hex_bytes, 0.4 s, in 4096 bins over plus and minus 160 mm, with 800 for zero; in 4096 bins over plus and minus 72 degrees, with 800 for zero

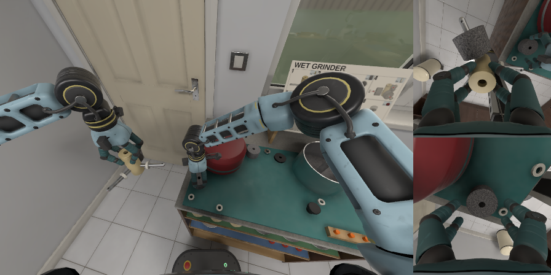R -35 533 284, 0 100 -1, 18 -1 -98, 72, tips 19 -44 131, 19 44 131, -19 44 131, -19 -44 131. L -242 352 248, 0 100 0, 99 0 12, 18, tips 19 18 130, 19 -17 130, -19 -16 130, -19 16 130. Base. Camera 1442, 0 73 68, 100 0 0

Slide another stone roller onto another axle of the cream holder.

8177F99B98088128005AA800800800800800800800800800800800800800800800800800800F8F80080080080080080080080080D800800800800800800
